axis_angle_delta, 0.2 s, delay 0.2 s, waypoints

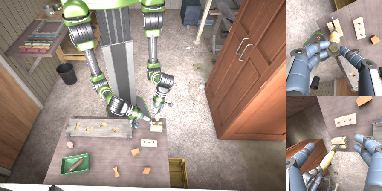R 576 -6 249, 20 35 -91, -47 -78 -41, 83, tips 0 -51 146, 12 50 147, -12 49 147. L 513 116 256, -4 4 -100, 66 -75 -5, 19, tips 0 18 145, 12 -18 146, -12 -19 146. Base. Camera 1036 -166 1150, -59 20 -78, 32 95 0

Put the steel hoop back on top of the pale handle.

right position: 0.0 0.1 0.0; rotation: -0.98 0.20 0.03 0.5; gripper: 8.3; thumb: 0.0 0.0 0.0; index: 0.0 0.1 0.0; middle: 0.0 0.0 0.0
left position: 0.0 0.0 -1.0; rotation: 0.25 -0.97 -0.08 0.7; gripper: 0.5; thumb: 0.0 -2.8 -1.4; index: 0.0 2.6 -1.2; middle: 0.0 2.6 -1.1
base: 0.0 0.0 0.0
